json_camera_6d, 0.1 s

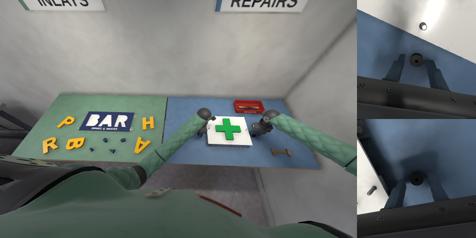R 543 108 938, 1 58 82, 100 4 -3, 46. L 152 98 949, 1 58 82, 15 81 -57, 46. Base. Camera 858, -1 -58 -82
{"right": {"position": [0.543, 0.108, 0.938], "rotation": [0.050, -0.814, 0.578, 0.999, 0.038, -0.034], "gripper": 0.046}, "left": {"position": [0.152, 0.098, 0.949], "rotation": [0.988, -0.128, 0.083, 0.153, 0.805, -0.573], "gripper": 0.046}, "base": [0.000, 0.000, 0.000]}

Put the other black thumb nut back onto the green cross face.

{"right": {"position": [0.543, 0.115, 0.948], "rotation": [0.051, -0.815, 0.578, 0.999, 0.038, -0.034], "gripper": 0.046}, "left": {"position": [0.152, 0.105, 0.959], "rotation": [0.988, -0.129, 0.082, 0.153, 0.806, -0.572], "gripper": 0.046}, "base": [0.000, 0.000, 0.000]}
